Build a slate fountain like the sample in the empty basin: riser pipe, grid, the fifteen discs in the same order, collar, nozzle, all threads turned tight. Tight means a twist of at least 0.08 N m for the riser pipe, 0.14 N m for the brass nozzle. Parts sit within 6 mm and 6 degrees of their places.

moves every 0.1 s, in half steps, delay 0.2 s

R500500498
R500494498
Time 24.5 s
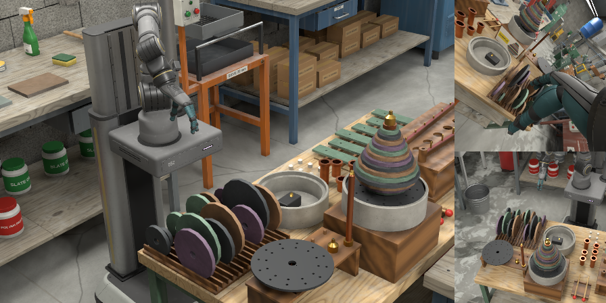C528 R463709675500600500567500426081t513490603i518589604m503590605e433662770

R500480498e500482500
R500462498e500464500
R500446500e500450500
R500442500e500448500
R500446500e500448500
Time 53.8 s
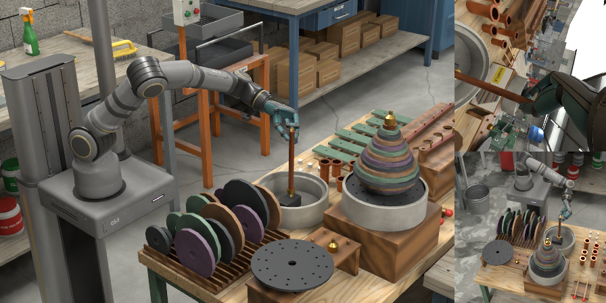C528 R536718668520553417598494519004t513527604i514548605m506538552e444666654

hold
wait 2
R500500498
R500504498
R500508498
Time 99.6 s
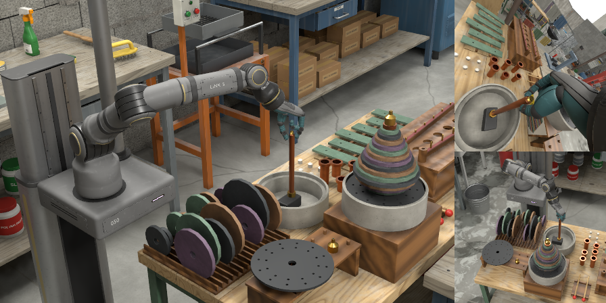C528 R536717667500600499599500515009t509524604i516554606m505538555e438674630

Rt506512499i496488497
Rt512515497i493484494
Rt514510498i494488496
hold
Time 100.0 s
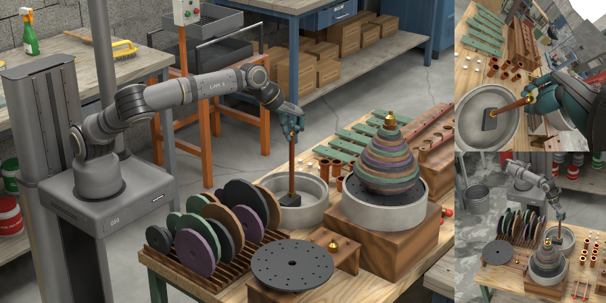C528 R536717667500600499599500515000t503531604i523546605m505538558e438674630

Rt513511497i496488495
Rt512513495i497487494m500500501
Rt510515494i497486493
Ri497485493
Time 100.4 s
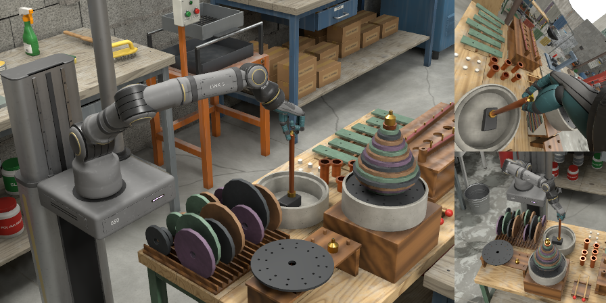C528 R536717667500600499599500515001t508529605i520547606m505538558e438674630

Rt509517493
Ri499483493
Rt507518493
Rt502499500i496501500
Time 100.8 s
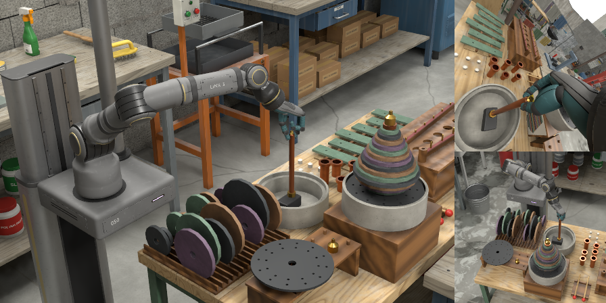C528 R536717667500600499599500515002t511528605i518549606m505538559e438674630

Rt501497499i500503500
Rt500495500i499504500
Rt498496499i501503499
Rt494498500i505501500
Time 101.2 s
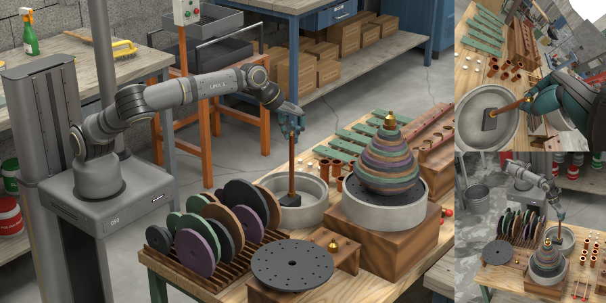C528 R536717667500600499599500515006t513526605i513551606m505538559e438674630

Rt490502500i510498500
Rt489505500i510495500
Rt494507500i506494500
Rt502510499i499490498
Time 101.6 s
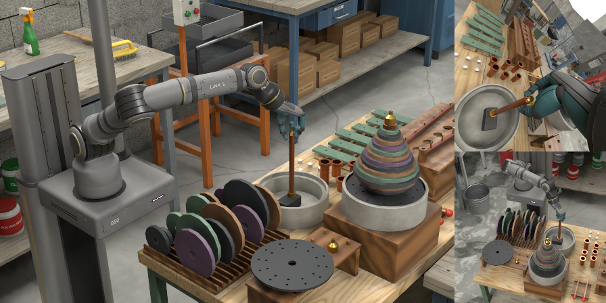C528 R536717667500600499599500515010t508523604i518553606m505538559e438674630

Rt510515497i494485495
Rt512516496i493484493
Rt513510498i495489496
Ri497489496
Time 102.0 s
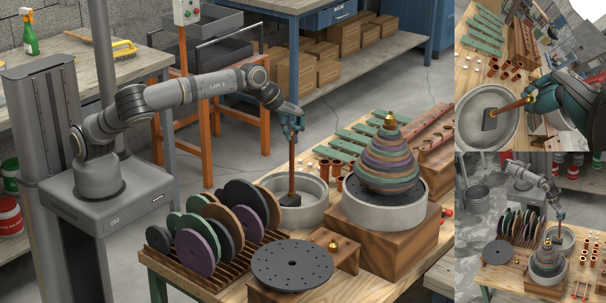C528 R536717667500600499599500515000t504531604i522545605m505538559e438674630

Rt513513496i500489496
Rt511514495i498486494
Rt510515494i498485493
Rt509517493i499483493
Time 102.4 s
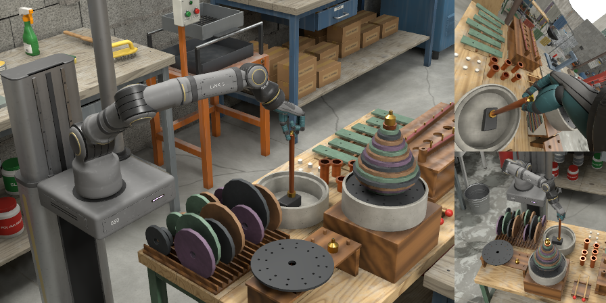C528 R536717667500600499599500515001t508529605i518548606m505538559e438674630

hold
Rt507518493i500482493
hold
Rt501498499i498501499
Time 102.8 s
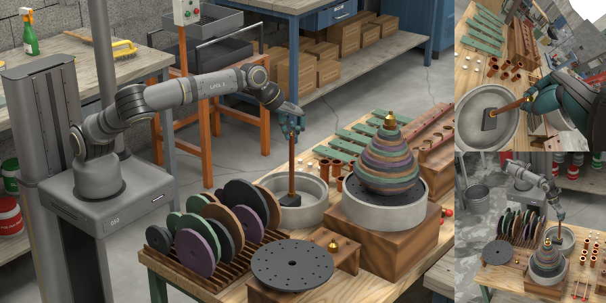C528 R536717667500600499599500515003t512528605i517549606m505538559e438674630

Rt499495499i500504499
Rt498495499
Rt495497500i503502500
Rt491500500i508499500
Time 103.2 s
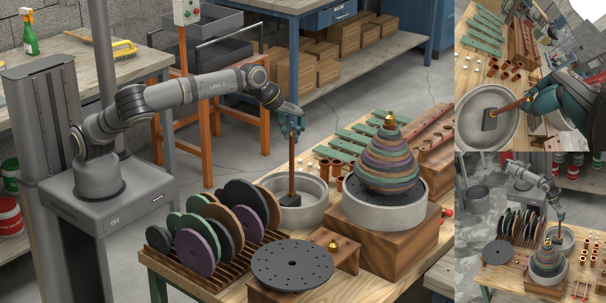C528 R536717667500600499599500515006t515526604i513552606m505538559e438674630

Rt488504500i510496500
Rt491506500i508494500
Rt498509500i502492499
Rt507513499i496488497
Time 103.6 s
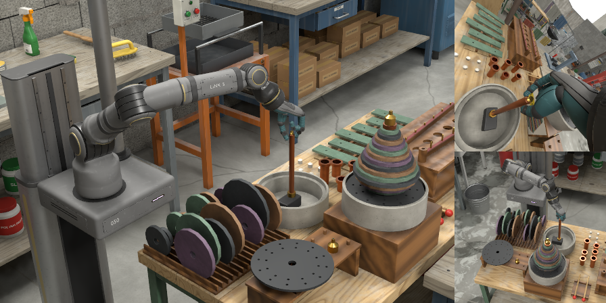C528 R536717667500600499599500515008t506525604i520552606m505538559e438674630

Rt512516497i493484494
Rt514510498i494488496
Rt514510497i496489495
Ri498489495
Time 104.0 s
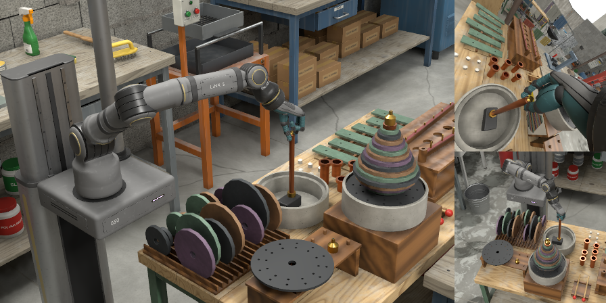C528 R536717667500600499599500515000t504532604i521546605m505538559e438674630

Rt512514495i498487494
Rt511515494i498485493
Rt510516493i498484493
Rt509517493
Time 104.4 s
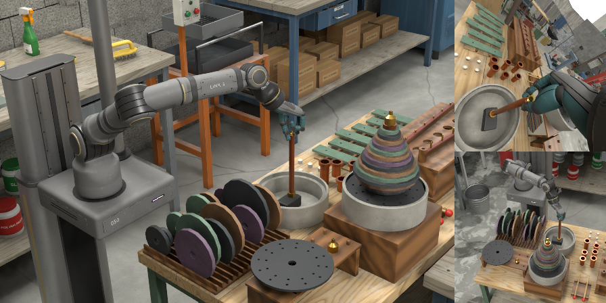C528 R536717667500600499599500515002t509529605i519548606m505538559e438674630

Ri497483493
Rt508518493
Rt502499500i498501500
Rt500496500i500503500
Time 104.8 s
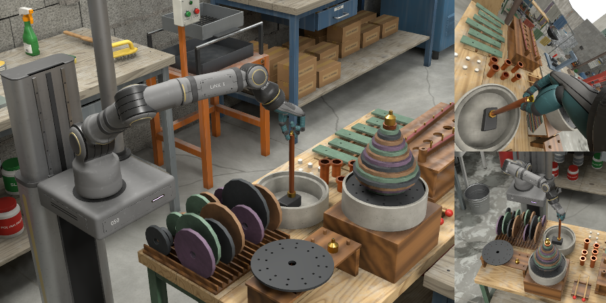C528 R536717667500600499599500515003t511528605i515549606m505538559e438674630

Rt499495499i500504499
Rt497497499i502503499
Rt492499500i506501500
Rt489503500i510497500
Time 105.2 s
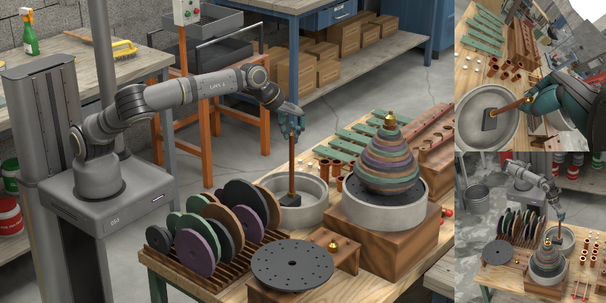C528 R536717667500600499599500515008t514525605i513552606m505538559e438674630

Rt489505500i509495500
Rt496507500i505493500
Rt504511499i498489498
Rt511515497i494484495
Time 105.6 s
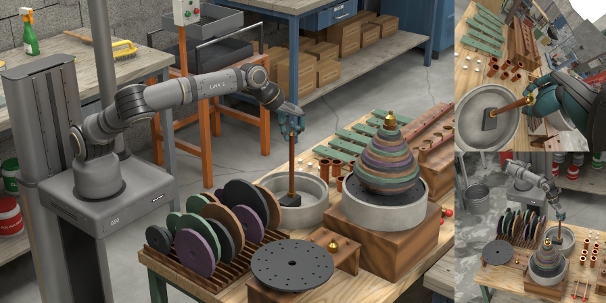C528 R536717667500600499599500515006t504526604i522551606m505538559e438674630

Rt512515496i493484493
Rt513510498i494488495
Rt513510497i494488494
Rt513511496
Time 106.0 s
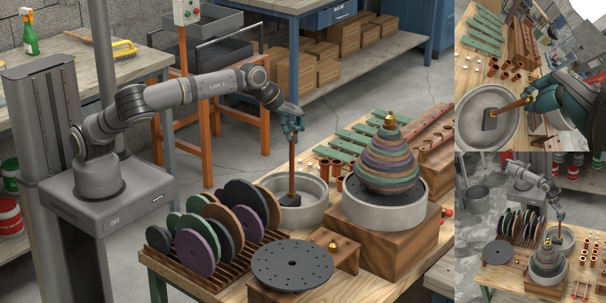C528 R536717667500600499599500515000t505532604i523544605m505538559e438674630

Rt512513495
Rt511515494i495486493
Rt511516494
Rt511516493
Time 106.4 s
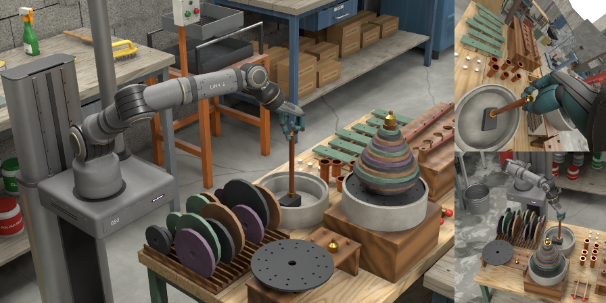C528 R536717667500600499599500515000t507530604i522545605m505538559e438674630

hold
hold
Rt506496500i493505500
Rt506494500i492508500
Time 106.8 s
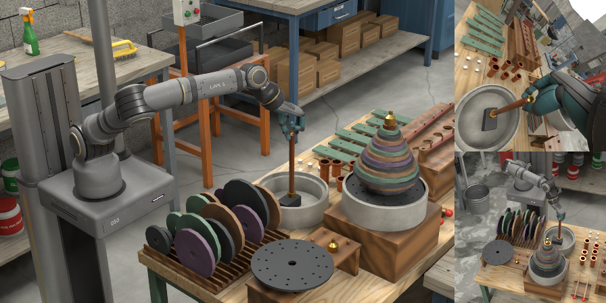C528 R536718667500600499599500515000t508530604i520546606m505538559e438674630

Rt504495500i494507500
Rt497497500i502502499
Rt491501500i508499500
Rt488504500i510496500
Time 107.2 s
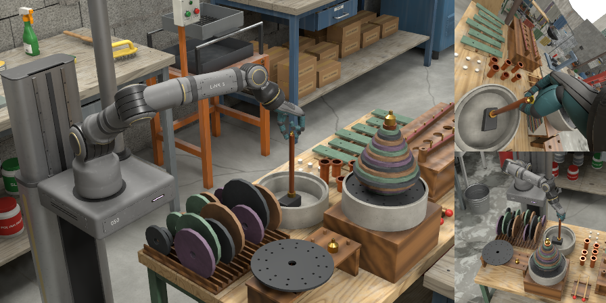C528 R536717667500600499599500515008t513525604i513553606m505538559e438674630

Rt492506500i507494500
Rt500509500i501491499
Rt509514498i495486496
Rt513516497i493484494
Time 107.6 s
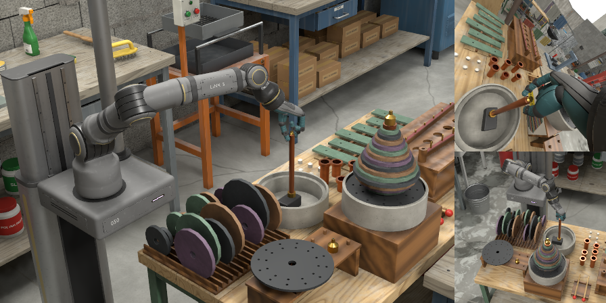C528 R536717667500600499599500515005t502527604i523550606m505538559e438674630

Rt514510498i495488495
Ri496489495
Rt514512496
Rt512513495i497487494
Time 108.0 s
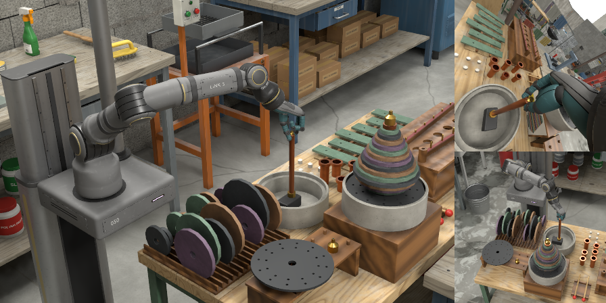C528 R536717667500600499599500515000t505531604i519547606m505538559e438674630

Rt511515494i498485493
Rt510516493i498484493
Rt509517493i498483493
hold
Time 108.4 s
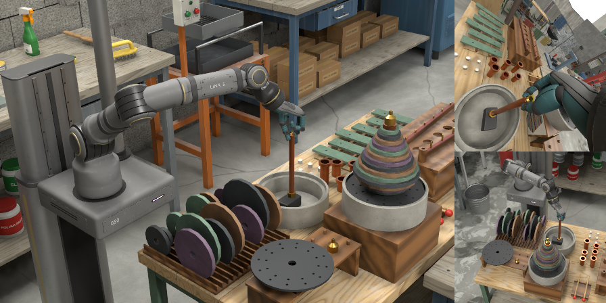C528 R536717667500600499599500515002t510529605i518549606m505538559e438674630

hold
Rt500499500i499501500
Rt499496500i499504500
Rt498495499
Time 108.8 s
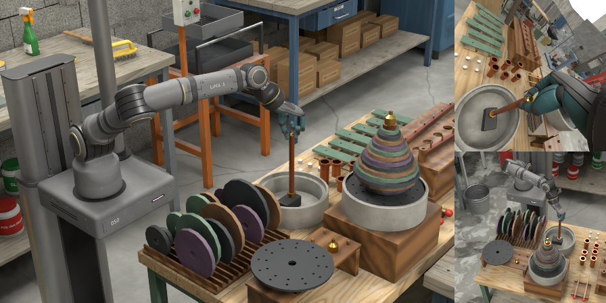C528 R536717667500600499599500515003t515528605i513550606m505538559e438674630

Rt496497499i503502499
Rt492499500i507500500
Rt489503500i510497500
Rt490505500i509495500
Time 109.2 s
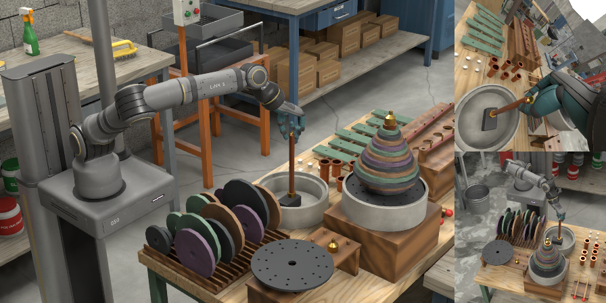C528 R536717667500600499599500515009t513524604i513553606m505538559e438674630

Rt497508500i504493499
Rt506512499i497488497
Rt512516497i493484494
Rt514510498i494488496
